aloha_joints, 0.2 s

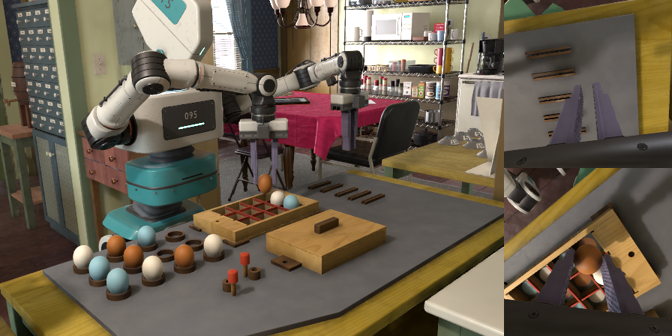R joints 123 5 -109 88 -56 78 -56, 412 30 97, 0 0 -100, 77 64 0, 40. L joints 121 58 -105 89 106 -101 26, 471 360 138, 0 0 -100, 9 100 0, 16. Torso joints 283. Base. Camera 1308 -964 494, -66 70 -26, 73 68 -3
[2.114, 1.005, -1.839, 1.551, 1.850, -1.771, 0.446, 0.12, 2.150, 0.085, -1.896, 1.535, -0.974, 1.368, -0.976, 0.31, 0.283, 0.000, 0.000, 0.000]

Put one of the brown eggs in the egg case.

[2.114, 1.004, -1.839, 1.551, 1.850, -1.771, 0.446, 0.12, 2.130, 0.086, -1.911, 1.552, -0.995, 1.341, -0.968, 0.28, 0.283, 0.000, 0.000, 0.000]
